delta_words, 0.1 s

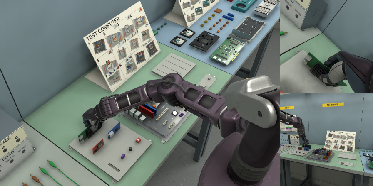R -196 990 758, -1 100 0, -79 0 61, 14, tips 13 26 104, 20 53 106, 6 53 106, -8 34 55, -18 33 50. Base. Camera 1043, 0 72 70, 100 0 0

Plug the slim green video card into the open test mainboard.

R right 0 close 4t500504500i500500500m500500499r500500500l500500500 B500500500
